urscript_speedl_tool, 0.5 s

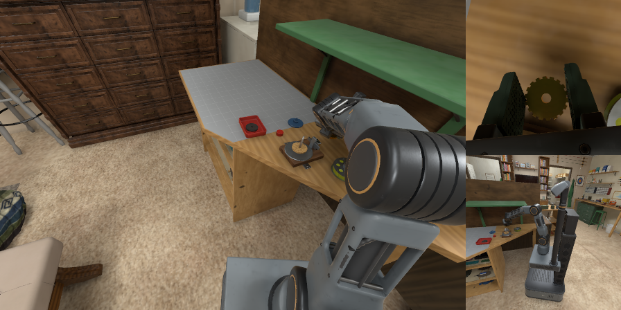R 367 418 518, 53 73 44, 65 -1 -76, 40. Base. Camera 505, 0 73 69, 100 0 0

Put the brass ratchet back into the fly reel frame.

speedl(in_tool([-0.084, -0.080, -0.185, 0.23, 0.00, -0.25]), a=5)
rq_move(177)
set_base([0.000, 0.000, 0.000])
